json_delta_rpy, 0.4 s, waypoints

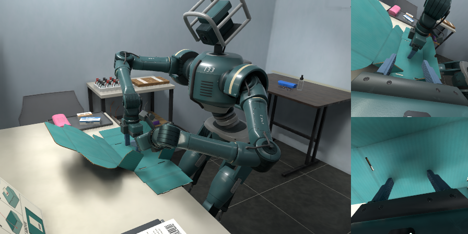R 430 -32 815, 0 0 -100, -4 100 0, 90. L 459 133 932, -4 -90 -44, -99 -4 16, 69. Base. Camera 847 943 1374, -50 -78 -37, -85 53 3

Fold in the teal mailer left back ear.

{"right": {"position": {"x": -1.1, "y": -1.6, "z": -10.8}, "rotation": {"roll": -0.4, "pitch": 0.4, "yaw": 0.2}}, "left": {"position": {"x": 20.0, "y": -14.4, "z": -30.9}, "rotation": {"roll": -1.5, "pitch": 4.0, "yaw": -0.6}, "grip": 1.00}, "base": {"forward": 0.1, "left": 0.0, "turn_left": 0.0}}
